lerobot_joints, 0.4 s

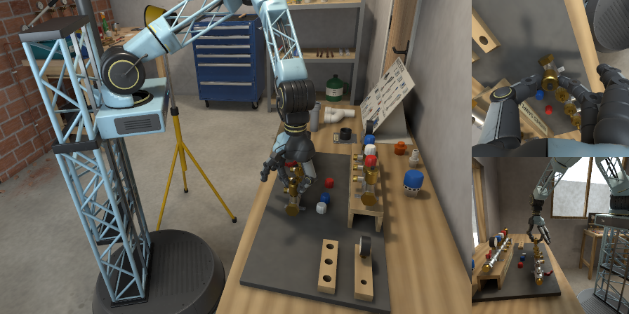R joints -12 61 -62 116 71 55 144, 546 -324 137, 0 0 -100, -59 81 0, 26, tips 0 -26 176, 30 94 176, 0 23 178, -30 108 170. Torso joints 585. Base. Camera 303 -1137 733, 8 86 -51, 99 -13 -7
{"j1.pos": -12.5, "j2.pos": 60.9, "j3.pos": -62.1, "j4.pos": 115.7, "j5.pos": 71.3, "j6.pos": 54.6, "j7.pos": 144.4, "grip.pos": 17, "thumb_x.pos": 0.0, "thumb_y.pos": -26.2, "thumb_z.pos": 175.9, "index_x.pos": 30.3, "index_y.pos": 93.9, "index_z.pos": 175.9, "middle_x.pos": 0.0, "middle_y.pos": 22.7, "middle_z.pos": 177.9, "ring_x.pos": -30.3, "ring_y.pos": 108.2, "ring_z.pos": 170.2, "t1.pos": 584.5, "forward.pos": 0.0, "left.pos": 0.0, "turn_left.pos": 0.0}

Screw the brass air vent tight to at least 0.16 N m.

{"j1.pos": -12.5, "j2.pos": 60.7, "j3.pos": -62.1, "j4.pos": 115.8, "j5.pos": 71.0, "j6.pos": 54.7, "j7.pos": 143.8, "grip.pos": 19, "thumb_x.pos": 0.0, "thumb_y.pos": -28.4, "thumb_z.pos": 175.3, "index_x.pos": 30.3, "index_y.pos": 94.0, "index_z.pos": 175.9, "middle_x.pos": 0.0, "middle_y.pos": 25.0, "middle_z.pos": 177.7, "ring_x.pos": -30.3, "ring_y.pos": 108.0, "ring_z.pos": 170.5, "t1.pos": 584.6, "forward.pos": 0.0, "left.pos": 0.0, "turn_left.pos": 0.0}
